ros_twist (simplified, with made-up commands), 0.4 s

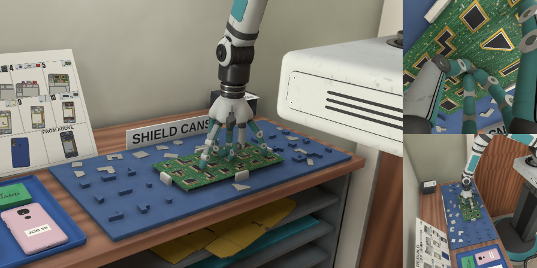R 535 -136 41, 0 0 -100, 98 -21 0, 11, tips 0 -13 146, 91 -29 144, 7 11 146, -9 10 146, -91 -30 144. Base. Camera -129 623 474, 66 -66 -36, -69 -72 5

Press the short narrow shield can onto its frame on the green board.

twist: {linear: {x: 0.010, y: 0.002, z: 0.048}, angular: {x: 0.00, y: 0.00, z: -0.02}}
gripper: {position: 0.029}
thumb: {thumb_x: 0.000, thumb_y: -0.033, thumb_z: 0.007}
index: {index_x: 0.047, index_y: -0.017, index_z: -0.034}
middle: {middle_x: 0.017, middle_y: 0.025, middle_z: 0.006}
ring: {ring_x: -0.019, ring_y: 0.025, ring_z: 0.006}
little: {little_x: -0.048, little_y: -0.015, little_z: -0.033}
cmd_vel: {linear: {x: 0.001, y: 0.000}, angular: {z: 0.000}}
